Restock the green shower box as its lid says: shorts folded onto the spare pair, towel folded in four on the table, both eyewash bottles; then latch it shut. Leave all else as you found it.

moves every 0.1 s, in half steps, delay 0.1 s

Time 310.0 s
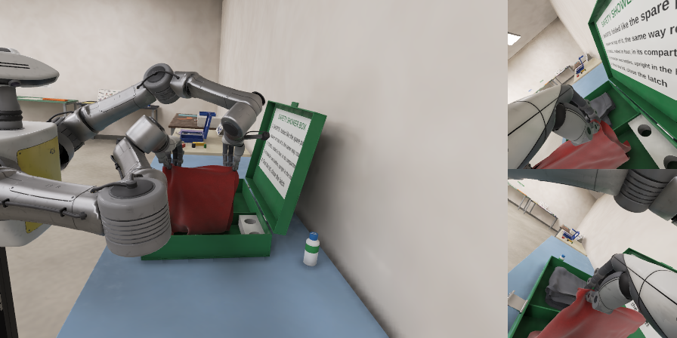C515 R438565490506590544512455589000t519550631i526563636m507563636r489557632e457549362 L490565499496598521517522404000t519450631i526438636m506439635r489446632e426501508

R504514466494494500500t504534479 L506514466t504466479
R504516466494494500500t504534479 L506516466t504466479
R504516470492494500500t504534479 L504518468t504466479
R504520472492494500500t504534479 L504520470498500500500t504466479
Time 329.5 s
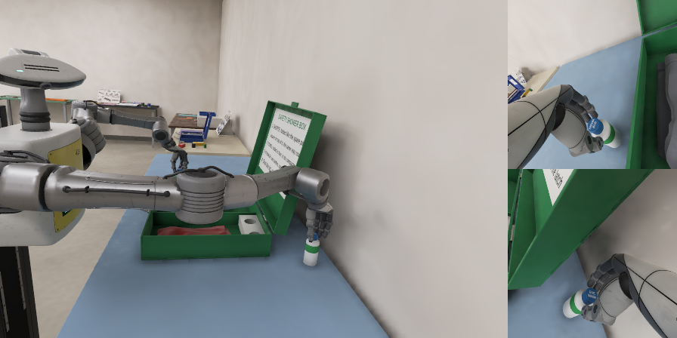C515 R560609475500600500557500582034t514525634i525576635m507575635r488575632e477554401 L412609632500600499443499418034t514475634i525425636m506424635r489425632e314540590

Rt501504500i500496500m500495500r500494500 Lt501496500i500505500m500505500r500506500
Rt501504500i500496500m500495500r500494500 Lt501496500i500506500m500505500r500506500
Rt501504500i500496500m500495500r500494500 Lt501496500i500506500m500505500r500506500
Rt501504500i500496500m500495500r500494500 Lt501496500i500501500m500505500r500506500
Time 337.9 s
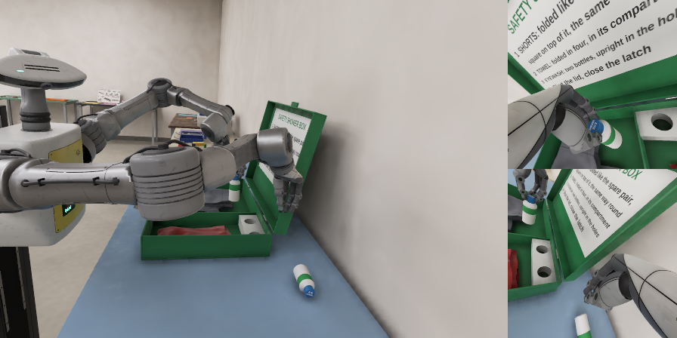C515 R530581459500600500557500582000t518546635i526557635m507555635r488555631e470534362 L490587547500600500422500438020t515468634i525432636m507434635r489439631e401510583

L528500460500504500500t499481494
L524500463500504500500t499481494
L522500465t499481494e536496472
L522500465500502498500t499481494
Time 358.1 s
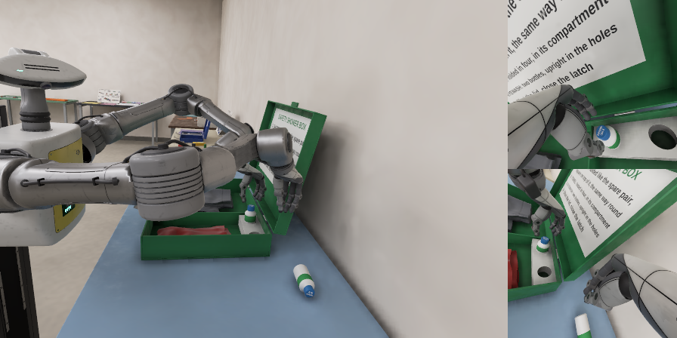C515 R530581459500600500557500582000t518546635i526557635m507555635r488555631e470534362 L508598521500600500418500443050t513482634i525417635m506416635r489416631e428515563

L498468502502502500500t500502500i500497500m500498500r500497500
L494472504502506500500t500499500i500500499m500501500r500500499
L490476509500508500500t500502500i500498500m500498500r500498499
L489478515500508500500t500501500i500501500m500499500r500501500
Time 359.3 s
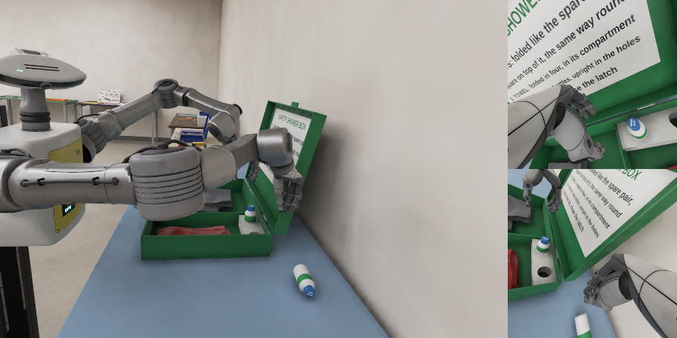C515 R530581459500600500557500582000t518546635i526557635m507555635r488555631e470534362 L498584537501600500410501456057t513486634i525413635m507412635r489412631e410510578

L461484560500508502500t500501500r500499500e442504533
L460486562500508500500e438506534
L458488565500508500500m500499500e436512534
L458490569500508500500e434516534
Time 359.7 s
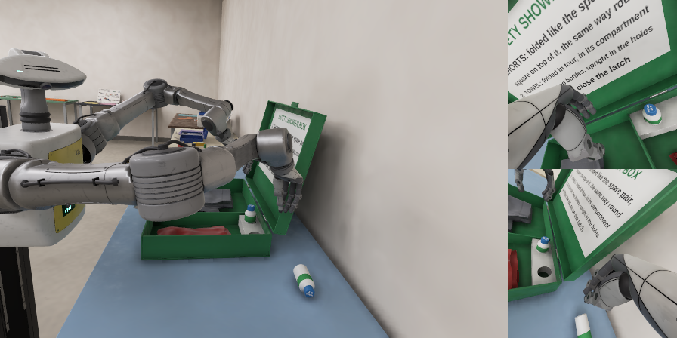C515 R530581459500600500557500582000t518546635i526557635m507555635r488555631e470534362 L490581550501600500408501462058t513486634i525412635m507412635r489411631e396511586

L469494552500506500500e453514523
L485496523
hold
hold
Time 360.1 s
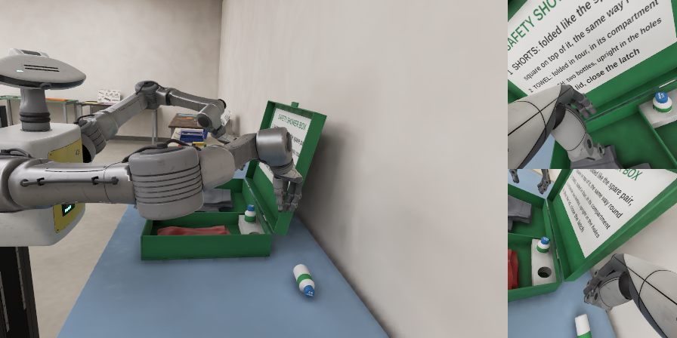C515 R529581459500600500557500582000t518546635i526557635m507555635r488555631e470534362 L485580560501600500406501465059t512487634i525412635m507411635r489411631e385514591

hold
R496498498
hold
L496496496
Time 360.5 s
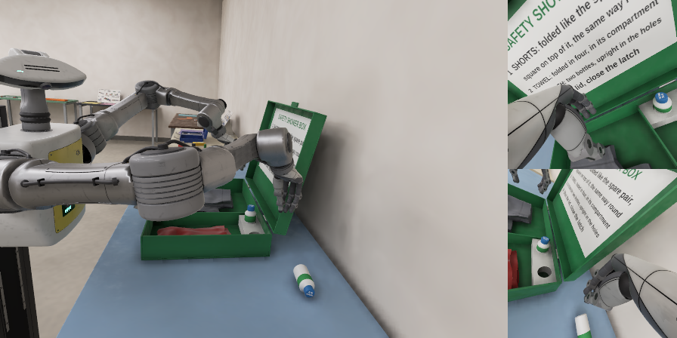C515 R530581459500600500557500582000t518546635i526557635m507555635r488555631e470534362 L485580559500600500406500465059t512487634i525412635m507411635r489411631e385514591

hold
hold
hold
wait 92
R507504484506508502500
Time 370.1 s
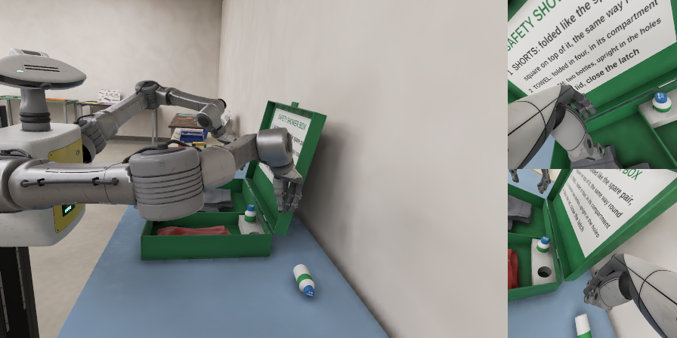C515 R530581459500600500557500582000t518546635i526557635m507555635r488555631e470534362 L485580559500600500406500465059t512487634i525412635m507411635r489411631e385514591

R514508471512518505500t500502499i499498499m500500499r500501500
R518512465514520507500t499497500i499502500m500504500r500504500
R518514465515520509500t500498500i499500500m500502500r500502500
R518514467515520509500t499495500i500503500m500505500r500505500
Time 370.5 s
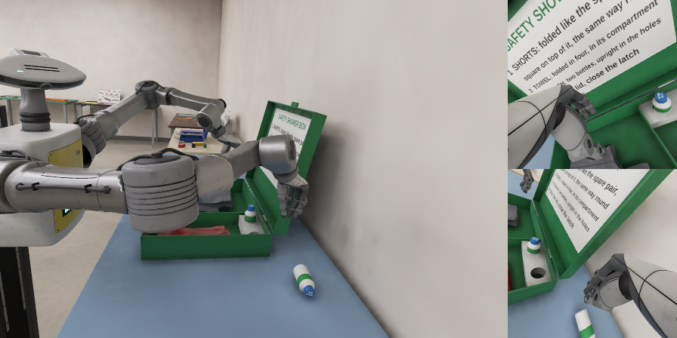C515 R533583454497600508566496575000t518545634i525558635m507557635r488558631e469537357 L485580559500600500406500465059t512487634i525412635m507411635r489411631e385514591

R516516469512520507500t500498500i500501500m500501500r500501500
R516516471512522507500t499495500i500504500m500504500r500504500
R514518473514522507500t500498500i500501500m500501500r500501500
R514518473514520507500t499495500i500504500m500505500r500505500
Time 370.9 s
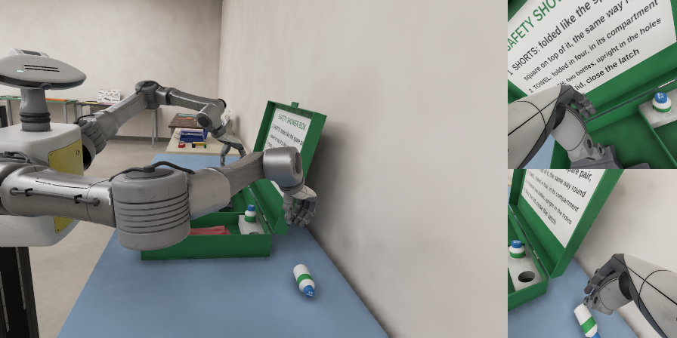C515 R536586449493598517576494565002t517542635i525560635m507560635r488560631e468541352 L485580559500600500406500465059t512487634i525412635m507411635r489411631e385514591

R514518473512520507500t500499500i500501500m500501500r500501500
R515518477512520507500t499496500i500504500m500504500r500504500
R513520481514520507500t500499500i500501500m500501500r500501500
R511520483514520507500t499496500i500505500m500505500r500505500e495520488
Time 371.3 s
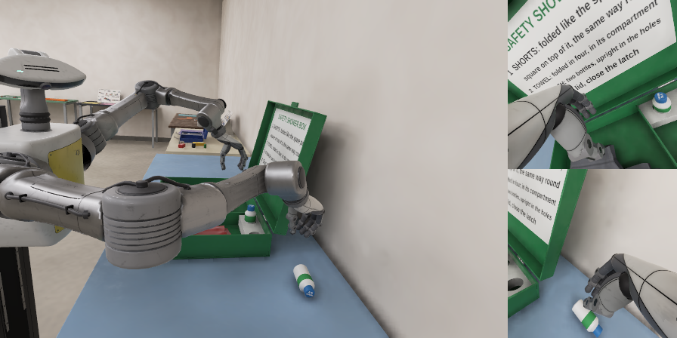C515 R540591444490595530586493550010t516537635i525564635m507564635r488564631e466545348 L485580559500600500406500465059t512487634i525412635m507411635r489411631e385514591

R511522483512520507500t500499500i500501500m500501500r500501500e495516490
R511522485510518507500t499496500i500504500m500504500r500504500
R511524487508514506500t500499500i500501500m500501500r500501500
R509524489508512504500t499496500i500504500m500504500r500504500
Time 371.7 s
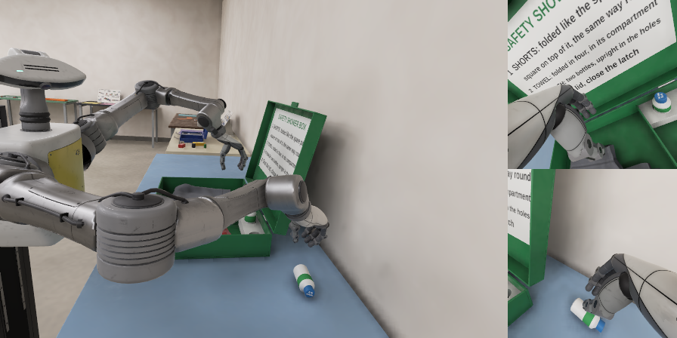C515 R543595441490591539593494537017t516534635i525567635m507567635r488568631e465548345 L485580559500600500406500465059t512487634i525412635m507411635r489411631e385514591

R509524489508512504500t500499500i500501500m500501500r500501500
R509524489508510504500t499496500i500504500m500504500r500504500
R509528489506510504500t500499500i500501500m500501500r500501500
R509528489506512504500t499496500i500504500m500504500r500504500
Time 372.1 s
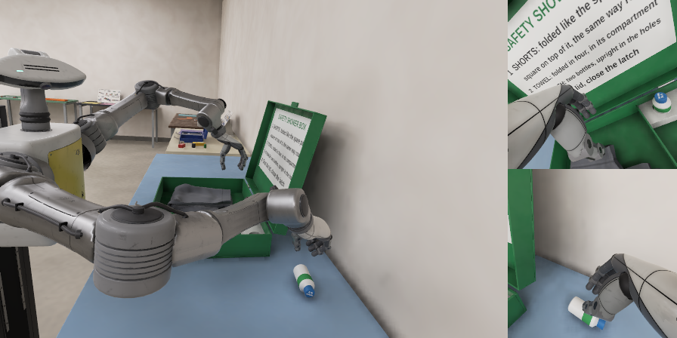C515 R546601439490589545596496529023t515531635i525570635m507570635r488571631e464553344 L485580559500600500406500465059t512487634i525412635m507411635r489411631e385514591

R510528491508512504500t500499500i500501500m500501500r500501500
R508530494508512504500t499496500i500504500m500504500r500504500
R508532494508512504500t500499500i500501500m500501500r500501500
R508530496508510504500t499496499i500504500m500504500r500504500
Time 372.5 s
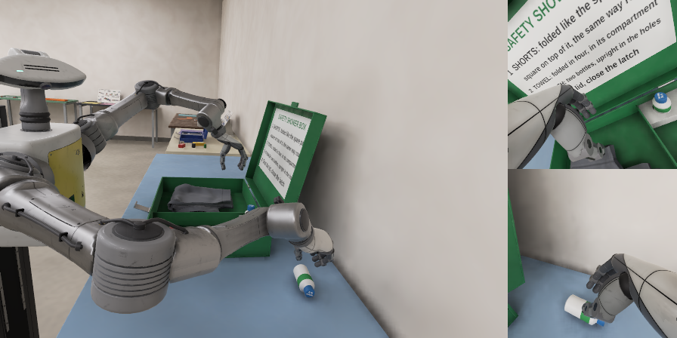C515 R548608438492586551598497520029t515528635i525573635m507573635r488574631e464558343 L485580559500600500406500465059t512487634i525412635m507411635r489411631e385514591

R508532496506510504500t500499500i500501500m500501500r500501500
R508534496506512504500t499496500i500504500m500504500r500504500
R506534496506512504500t499494500i500506500m500506500r500506500
R502518500506506502500t499491500i500509500m500509500r500509500
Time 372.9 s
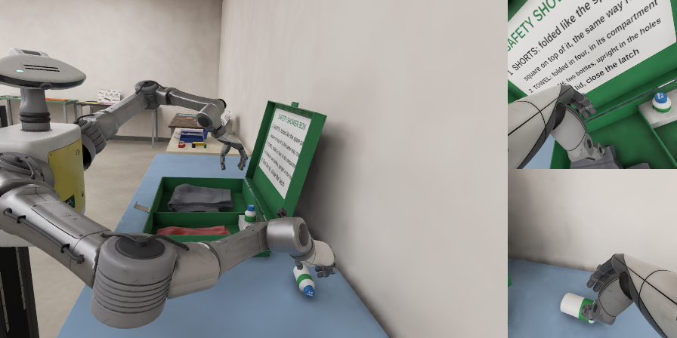C515 R550615437493583556599500512035t514525634i525576635m507577635r488577631e464565344 L485580559500600500406500465059t512487634i525412635m507411635r489411631e385514591

R498504500t498489500i500510500m500510500r500510500
R498498498t498489500i500511500m499511500r500511500
Rt498489500i500511500m499510500r500510500
Ri500507500m500507500
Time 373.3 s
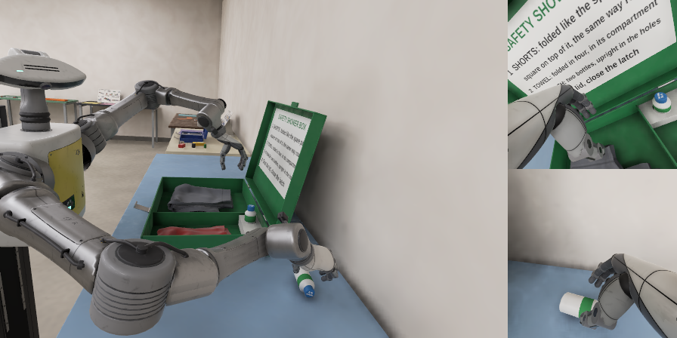C515 R551617438494582557599500511057t513514634i525588635m507588635r488588631e463567344 L485580559500600500406500465059t512487634i525412635m507411635r489411631e385514591

hold
R498500500t500500499m500501500
R498508502e504498508
R496516502i500499500m500499500r500499500e505508510
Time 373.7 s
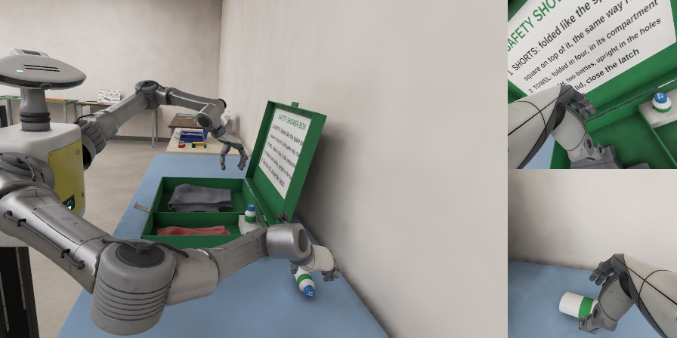C515 R551617438494582557599500511070t512508634i525594635m506594635r488595631e463568344 L485580559500600500406500465059t512487634i525412635m507411635r489411631e385514591

R496518504e503516510
R496520502t500501500i500498500m500498500e503518510
R498520502i500499500m500499500e505516512
R498518502i500499500m500499500r500499500e505514512
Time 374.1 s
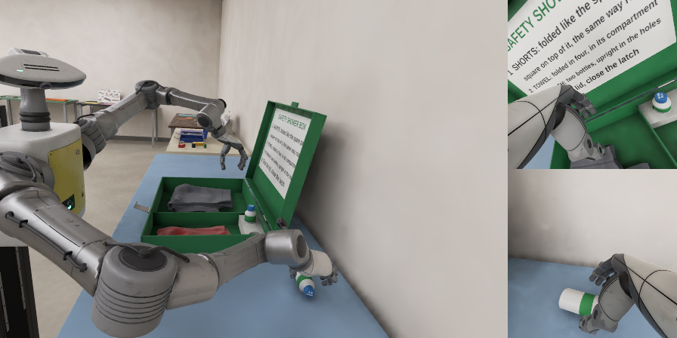C515 R550622438494582557599500511068t512509633i525593635m506593635r488594631e463570345 L485580559500600500406500465059t512487634i525412635m507411635r489411631e385514591

R496516502e502510508
R496514500t500501500r500499500
R498512500i500499500m500499500
R498512500t500501500r500499500
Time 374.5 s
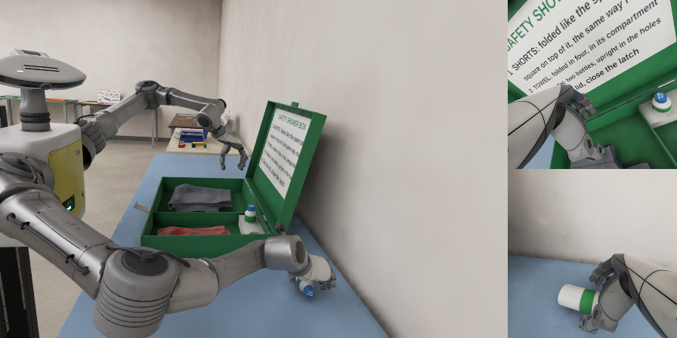C515 R550625439494582557599500511067t512509633i525593635m506593635r488593631e464572346 L485580559500600500406500465059t512487634i525412635m507411635r489411631e385514591

R498512500i500499500m500499500
R498510500t500501500i500499500m500499500r500498500
R498508500i500499500m500499500
R498508500
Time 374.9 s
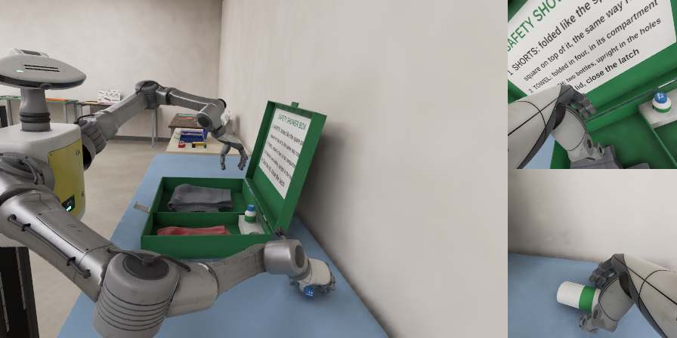C515 R551628439494582557599500511065t512510633i525591635m506592635r488592631e463574346 L485580559500600500406500465059t512487634i525412635m507411635r489411631e385514591

hold
hold
hold
Rt501504500i500496500m500497500r500496500
Rt501506501i500495500m500495500r500495500
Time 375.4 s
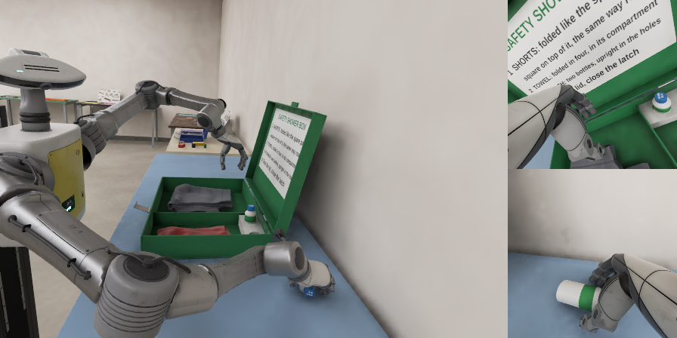C515 R551629439494582557599500511065t512510633i525591635m506591635r488591631e463575347 L485580559500600500406500465059t512487634i525412635m507411635r489411631e385514591

Ri500495500m500495500r500495500
Rt501504500i500495500m500495500r500495500
Rt501504500i500495500m500495500r500495500
Rt501504500i500495500m500495500r500495500
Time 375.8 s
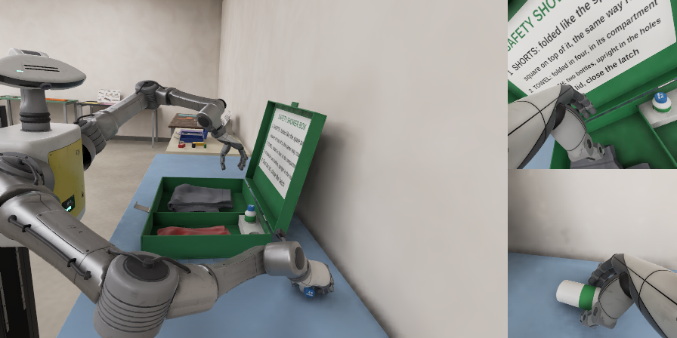C515 R551629439494582557599500511052t513517634i525584635m506585635r488584631e463575347 L485580559500600500406500465059t512487634i525412635m507411635r489411631e385514591

Rt501504500i500495500m500495500r500495500
Rt501504500i500495500m500495500r500495500
Rt501504500i500495500m500495500r500495500
Rt501504500i500495500m500495500r500495500
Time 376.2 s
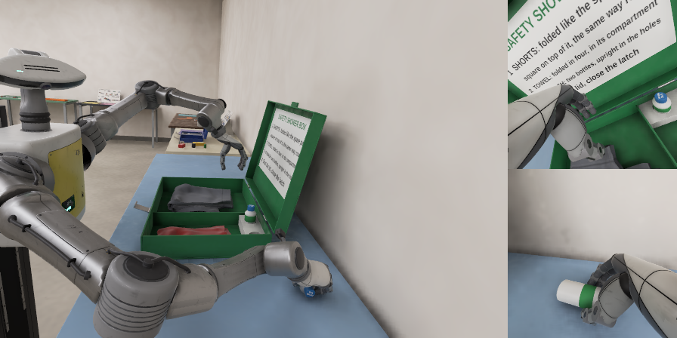C515 R551629439494582557599500511042t514521634i525579635m506579635r488579631e463575347 L485580559500600500406500465059t512487634i525412635m507411635r489411631e385514591

Rt500505499i500497499m500499499r500496500
Rt501518496i499491498m500496498
Rt503531491i499485496m500493497
Rt503534489i498482495m500490497r500499500
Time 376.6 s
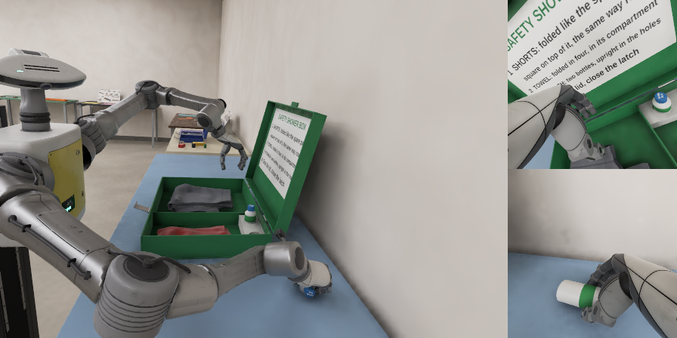C515 R551629439494582557599500511038t514523634i525577635m506578635r488573631e463575347 L485580559500600500406500465059t512487634i525412635m507411635r489411631e385514591

Rt503533490i498480495m500488497r500498500
Rt503532490i498479494
Rt503532490
Rt503532489
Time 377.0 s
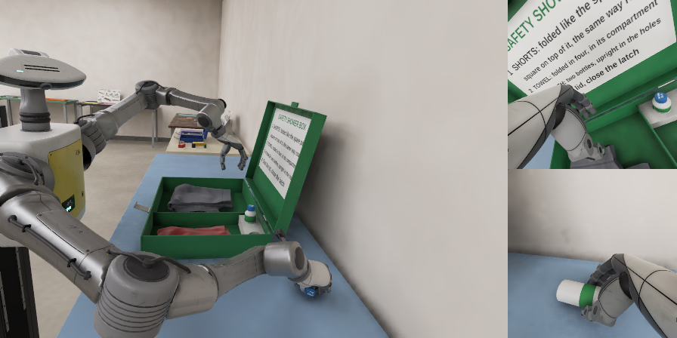C515 R551629439494582557599500511037t514524634i525577635m507578635r488572631e463575347 L485580559500600500406500465059t512487634i525412635m507411635r489411631e385514591

Rt503532489
Rt503532489
Rt503532490
R496494500t503532490
R496488500t503532490
R498482498t503532490
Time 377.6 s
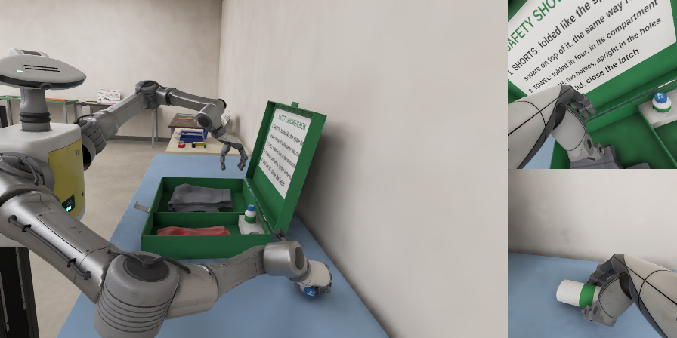C515 R551629439494582557599500511037t514525634i525577635m507578636r488572631e463575347 L485580559500600500406500465059t512487634i525412635m507411635r489411631e385514591

R498480498t503532490m499488496
R498480500t503532490
R498482500t503532490
R498482498t503532490
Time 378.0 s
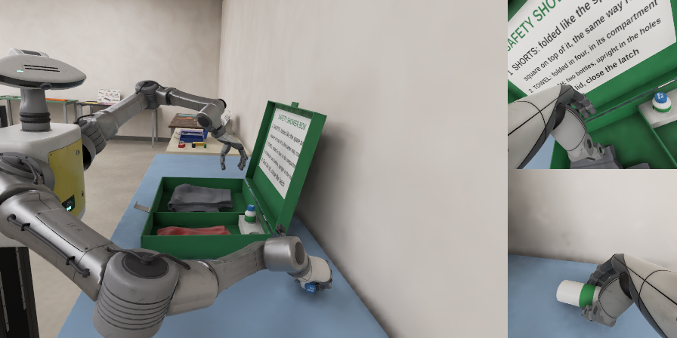C515 R550626439494582557599500511037t514525634i525577635m507578635r488572631e464573346 L485580559500600500406500465059t512487634i525412635m507411635r489411631e385514591

R498480498t503532490
R498480498t503532490
R498480498t503532490
R496480500496498498500t503532490
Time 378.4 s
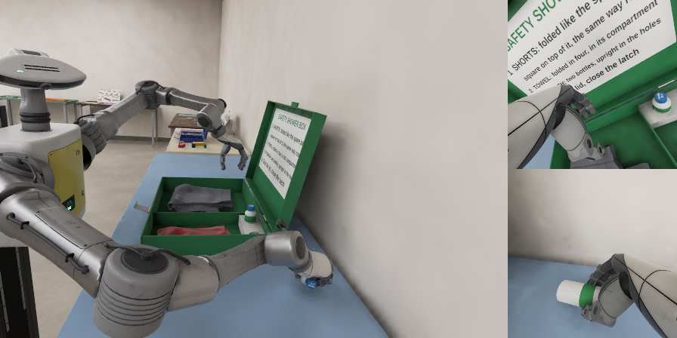C515 R550622439494582557599500511037t514525634i525577635m506578635r488572631e464571346 L485580559500600500406500465059t512487634i525412635m507411635r489411631e385514591

R496478502492494492500t503532490
R492478502487490489500t503532490
R490478501485490489500t503532490
R486478501485490489500t502532490
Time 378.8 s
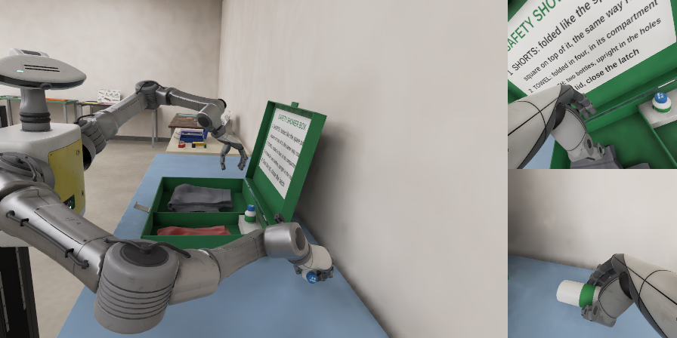C515 R550618439496585552599496515037t514525634i525577635m506578635r488572631e464568345 L485580559500600500406500465059t512487634i525412635m507411635r489411631e385514591

R484476501485490487500t502532490
R482478501485490487500t502532490
R482478503485488489500t502532490
R480478503485488489500t502532490e502476500
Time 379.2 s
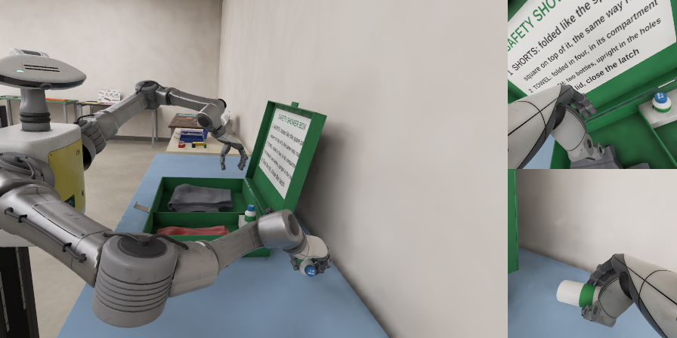C515 R547614439501591542597489523037t514525634i525577635m506578635r488572631e464564344 L485580559500600500406500465059t512487634i525412635m507411635r489411631e385514591

R478476503487490489500t502532490e502480500
R478478501487490489500t502532490e502482500
R478478503485490489500t502532490
R478480503485490489500t502532490
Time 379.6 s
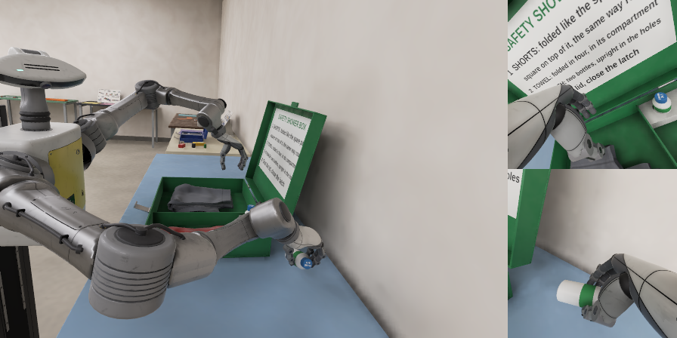C515 R544610440506594533593484532037t514525634i525577635m506578635r488572631e464560343 L485580559500600500406500465059t512487634i525412635m507411635r489411631e385513591

R478482503485488489500t502532490
R478482505485488487500t502532490
R480480505483488487500t502532490
R478482505483488487500t502532490
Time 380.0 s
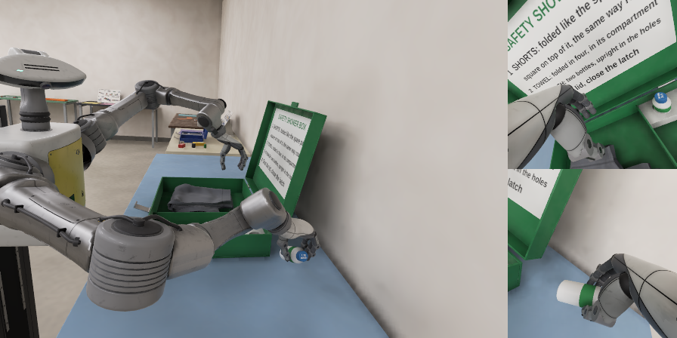C515 R540607440512597522589479541037t514525634i525577635m506578635r488572631e463557342 L485580559500600500406500465059t512487634i525412635m507411635r489411631e385513591

R476482507481486485500t502532490
R477484509481486485500t502532490
R475484509481486485500t502532490
R475484511481486485500t502532490
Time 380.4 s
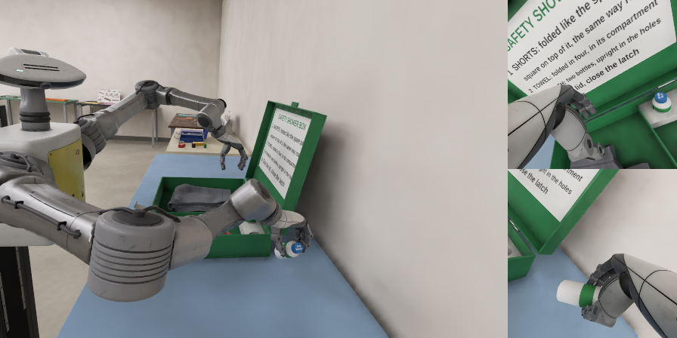C515 R536604441520597512583477551037t514524634i525577635m506578635r488572631e464554343 L485580559500600500406500465059t512487634i525412635m507411635r489411631e385513591

R475482511481486485500t502532490
R473484514481486485500t502532490
R473486514481486485500t502532490
R475486513481488485500t502532490e507480514
